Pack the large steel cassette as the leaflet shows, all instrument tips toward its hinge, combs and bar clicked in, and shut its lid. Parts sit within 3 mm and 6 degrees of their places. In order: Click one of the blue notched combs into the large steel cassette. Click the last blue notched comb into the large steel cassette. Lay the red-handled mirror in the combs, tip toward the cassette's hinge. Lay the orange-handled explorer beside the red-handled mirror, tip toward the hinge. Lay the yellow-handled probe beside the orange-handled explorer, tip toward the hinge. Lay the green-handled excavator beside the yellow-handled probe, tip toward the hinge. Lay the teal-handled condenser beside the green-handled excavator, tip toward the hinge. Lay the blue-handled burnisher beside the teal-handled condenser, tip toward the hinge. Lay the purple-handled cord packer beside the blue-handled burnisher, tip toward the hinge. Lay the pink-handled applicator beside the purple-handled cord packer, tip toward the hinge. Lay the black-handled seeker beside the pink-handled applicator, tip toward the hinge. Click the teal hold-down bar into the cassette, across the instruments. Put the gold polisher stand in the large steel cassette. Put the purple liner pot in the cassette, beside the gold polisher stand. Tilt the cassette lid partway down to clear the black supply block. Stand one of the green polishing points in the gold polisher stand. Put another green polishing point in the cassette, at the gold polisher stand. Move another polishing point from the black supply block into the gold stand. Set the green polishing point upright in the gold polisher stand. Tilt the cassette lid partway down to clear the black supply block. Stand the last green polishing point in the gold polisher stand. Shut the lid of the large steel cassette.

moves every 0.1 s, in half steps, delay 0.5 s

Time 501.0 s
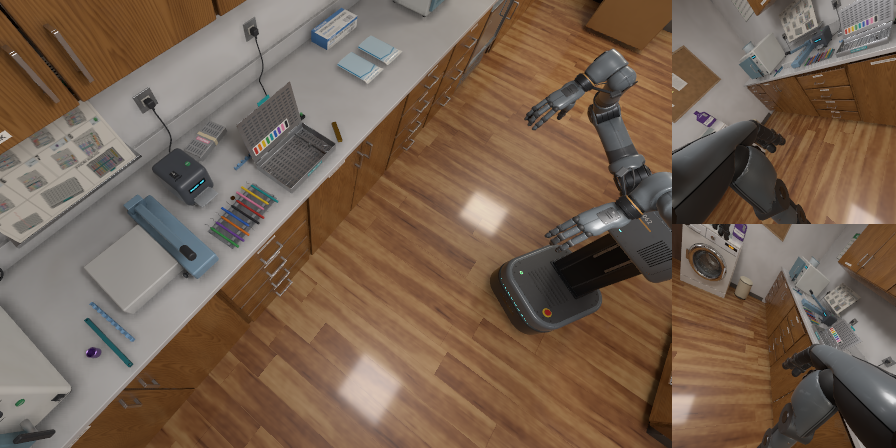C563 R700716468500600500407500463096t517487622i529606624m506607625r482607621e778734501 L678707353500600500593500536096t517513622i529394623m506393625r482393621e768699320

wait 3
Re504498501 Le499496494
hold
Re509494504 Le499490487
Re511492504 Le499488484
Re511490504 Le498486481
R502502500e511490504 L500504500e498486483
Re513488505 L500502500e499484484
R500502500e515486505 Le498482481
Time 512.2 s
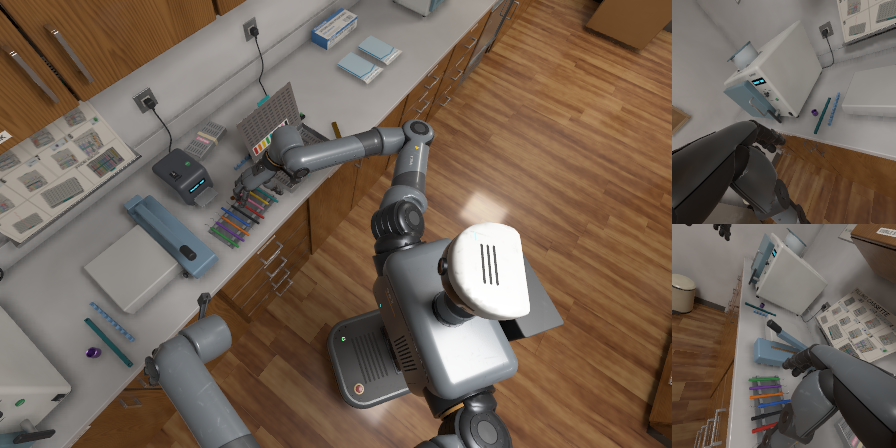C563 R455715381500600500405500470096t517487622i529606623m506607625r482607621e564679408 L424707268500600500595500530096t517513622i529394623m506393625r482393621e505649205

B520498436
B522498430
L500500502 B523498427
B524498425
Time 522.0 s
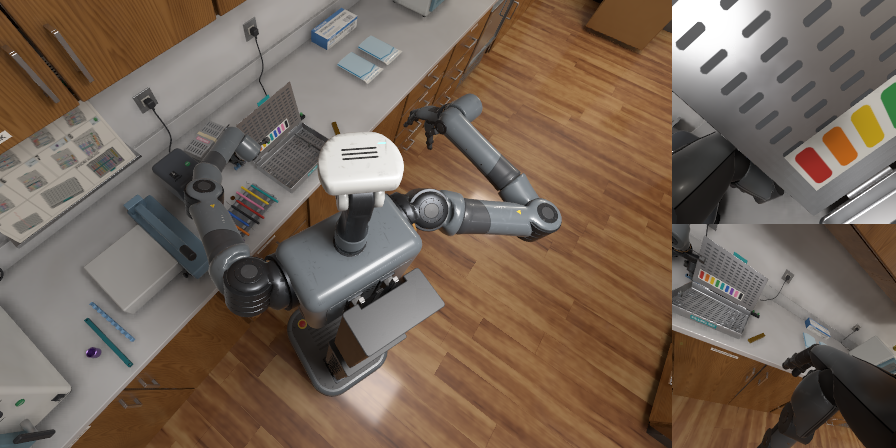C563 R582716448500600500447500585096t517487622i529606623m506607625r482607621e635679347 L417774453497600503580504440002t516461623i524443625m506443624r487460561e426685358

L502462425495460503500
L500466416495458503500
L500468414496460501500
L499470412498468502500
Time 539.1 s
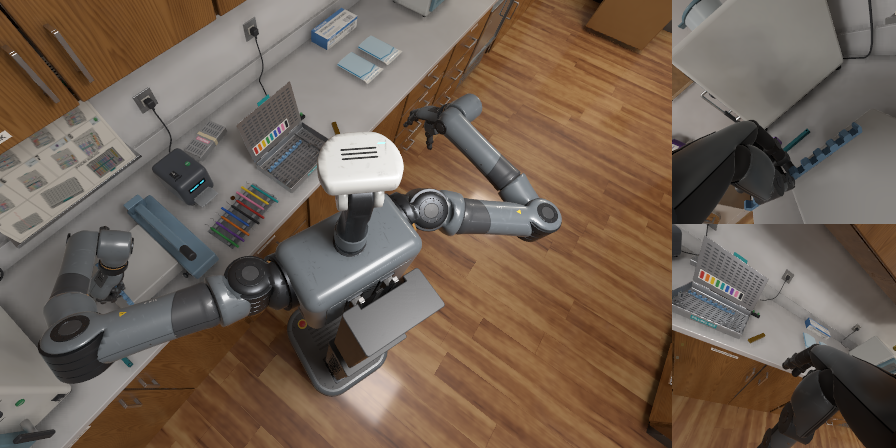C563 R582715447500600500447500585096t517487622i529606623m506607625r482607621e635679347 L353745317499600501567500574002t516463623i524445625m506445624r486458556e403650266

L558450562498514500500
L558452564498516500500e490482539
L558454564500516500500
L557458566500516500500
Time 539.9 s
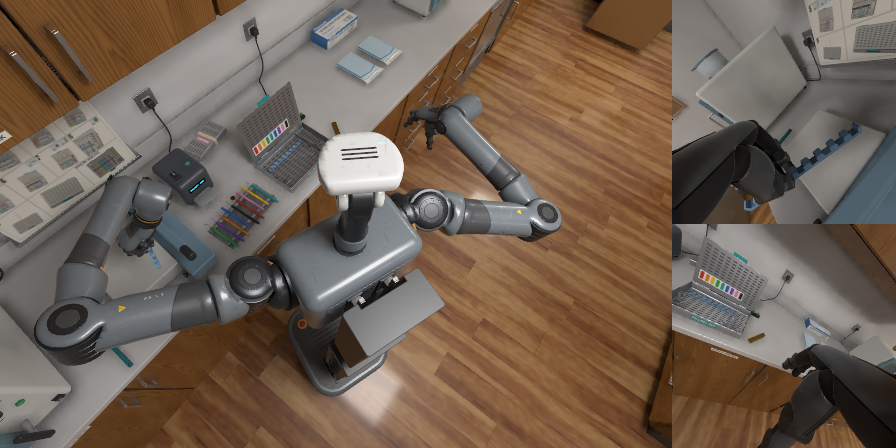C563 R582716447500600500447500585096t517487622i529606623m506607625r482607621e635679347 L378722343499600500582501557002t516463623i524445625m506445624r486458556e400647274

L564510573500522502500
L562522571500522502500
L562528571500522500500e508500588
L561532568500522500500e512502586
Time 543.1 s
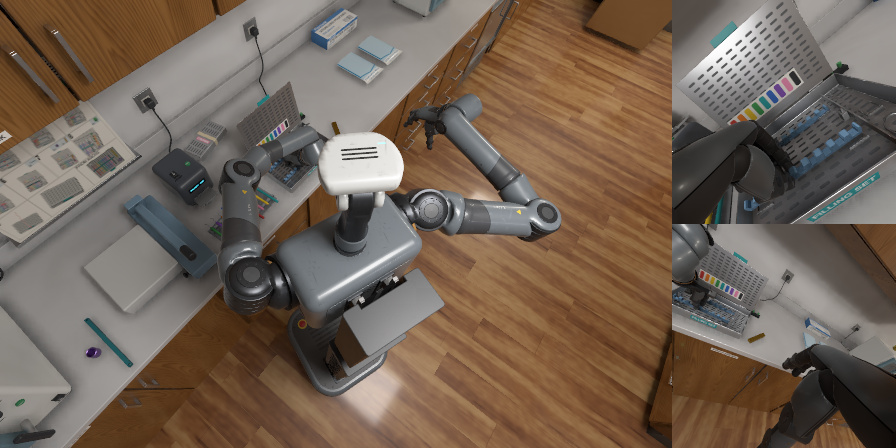C563 R582716448500600500447500585096t517487622i529606623m506607625r482607621e635679347 L475769447497600503580504440002t516463624i524445625m506445624r486457556e448678369

L496504501498502491500
L496508501496502491500
L498510502495500493500
L498510502
L500510500500500498500
L500506500
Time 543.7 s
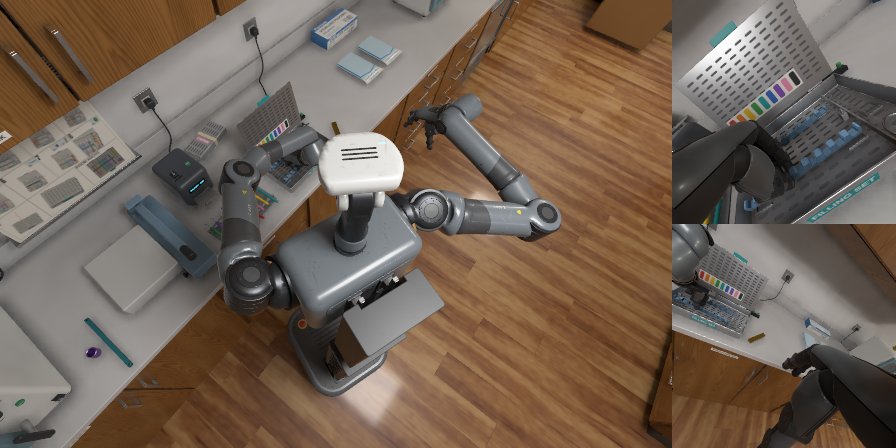C563 R582716448500600500447500585096t517487622i529606623m506607625r482607621e635679347 L475769447498600503580503440002t516463624i524445625m506445624r486457556e448678369

L500502502
L500502500
L501504496
L501506496
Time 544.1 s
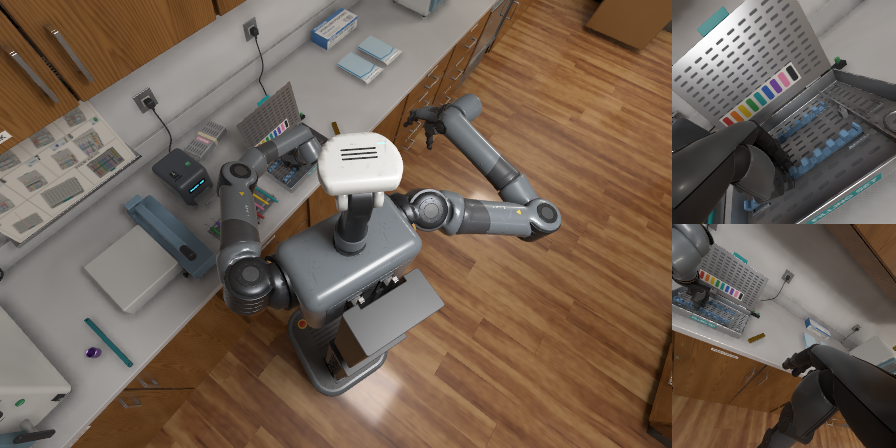C563 R582716448500600500447500585096t517487622i529606623m506607625r482607621e635679347 L474771448503600500580498440002t516463624i524445625m506445624r486457556e447680368

L500512500
L500520500
L500528498
L500530500
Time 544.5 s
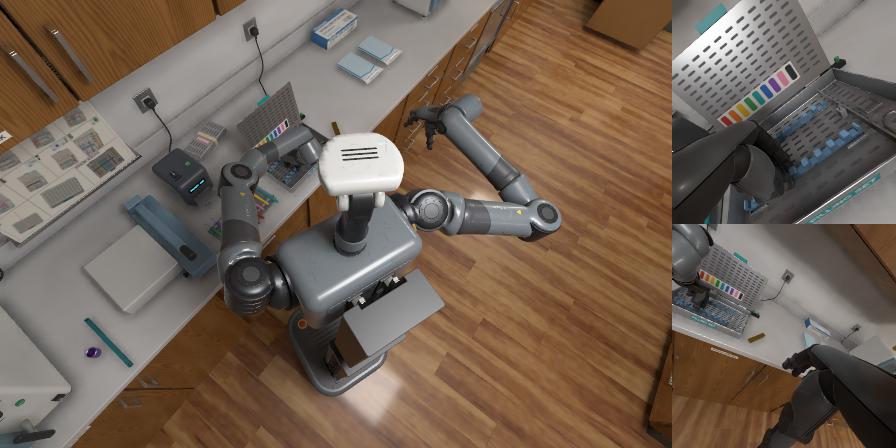C563 R582715447500600500447500585096t517487622i529606623m506607625r482607621e635679347 L474772448503600501580498440002t516463624i524445625m506445624r486457556e447681368

L500528500
L500520500
L498512500
L498508500
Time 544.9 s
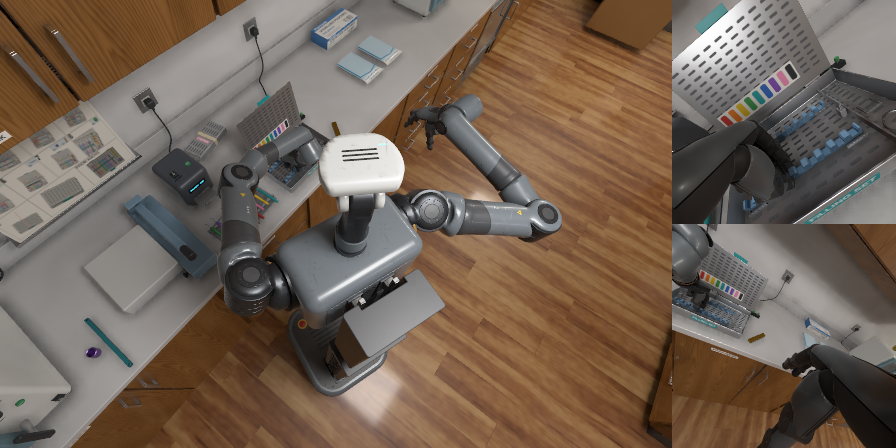C563 R582715447500600500447500585096t517487622i529606623m506607625r482607621e635679347 L474772448503600501580498440001t516463624i524445625m506445624r486457556e447681368

L500506498
hold
hold
L500500500
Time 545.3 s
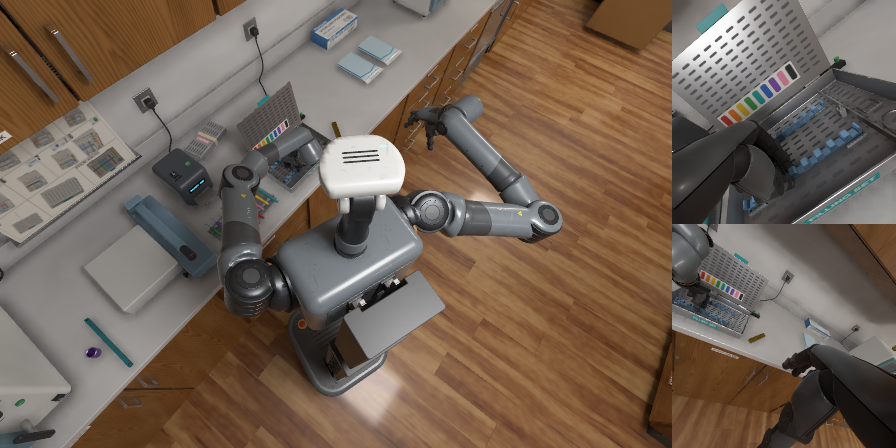C563 R582715447500600500447499585096t517487622i529606623m506607625r482607621e635679347 L474772448503600501580498440001t516462623i524445625m506445624r486457556e447681368

L500492500
L500488500
L500486500
hold
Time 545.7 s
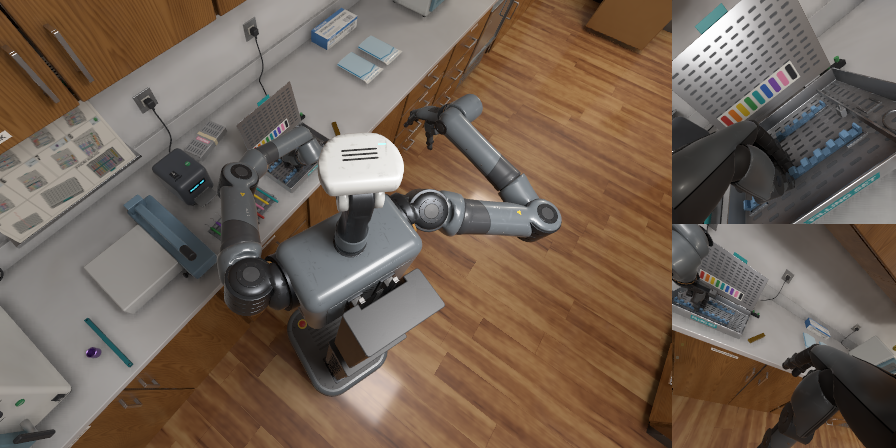C563 R582715447500600500447500585096t517487622i529606623m506607625r482607621e635679347 L474772448503600501580498440001t516463623i524445625m506445624r486457556e447681368

hold
L498498500
hold
hold
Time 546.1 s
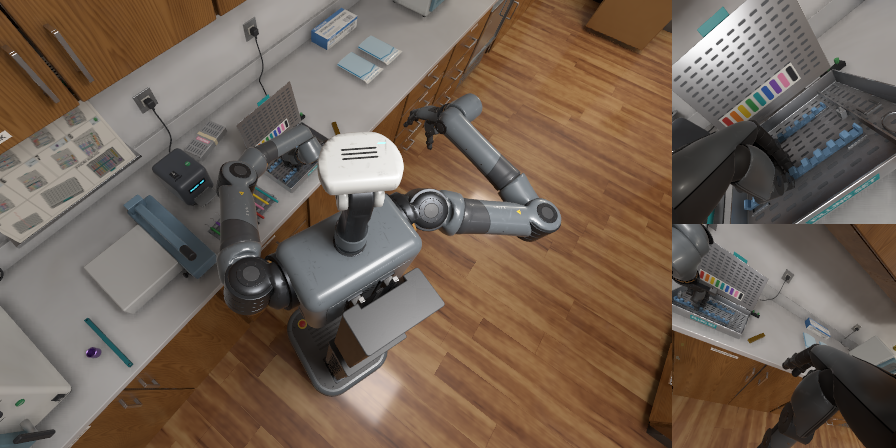C563 R582716448500600500447500585096t517487622i529606623m506607625r482607621e635679347 L474771448503600500580498440001t516462623i524445625m506445624r486457556e446680368

hold
L500504498498498498500
L500510498497498497500
L500514500497498497500
L500512502
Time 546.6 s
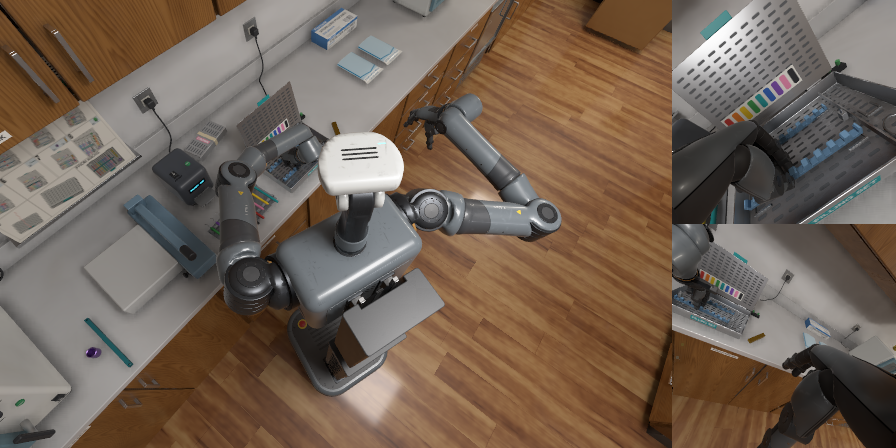C563 R582716448500600500447500585096t517487622i529606623m506607625r482607621e635679347 L474770448503600500580498440001t516462623i524445625m506445624r486457556e446679368

L500508502
hold
L500504498
L501504496
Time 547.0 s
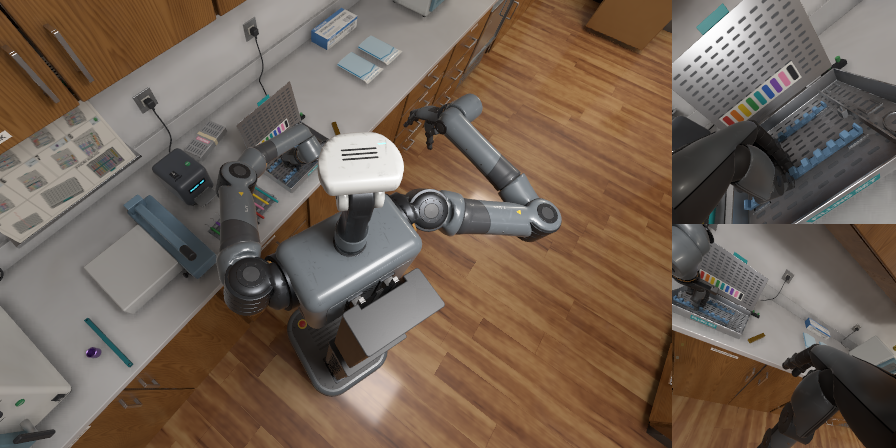C563 R582715447500600500447500585096t517487622i529606623m506607625r482607621e635679347 L474771448505600499580496441001t516462623i524445625m506445624r486457556e446680368

L500508498
L500512500
L500522500
L500530500
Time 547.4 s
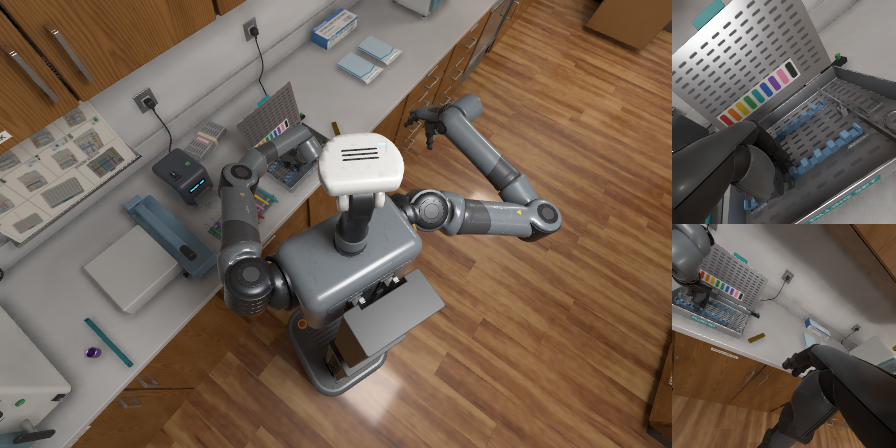C563 R582715447500600500447500585096t517487622i529606623m506607625r482607621e635679347 L474772448505600499581495441001t516463623i524445625m506445624r486457556e447681368

L498530500
hold
L500522500
L500514500
